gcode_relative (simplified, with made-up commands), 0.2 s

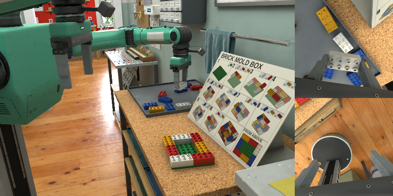R 382 -240 307, 0 0 -100, 0 -100 0, 110. L 583 325 122, -1 1 -100, -41 -91 0, 62. Base. Camera 649 -786 451, -18 92 -33, 98 18 -5

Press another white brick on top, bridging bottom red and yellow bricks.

T1 G91 G1 X0.0 Y-0.4 Z-0.1
T2 G91 G1 X11.1 Y-46.1 Z5.4 A0.0 B0.1 C4.8 S52.5
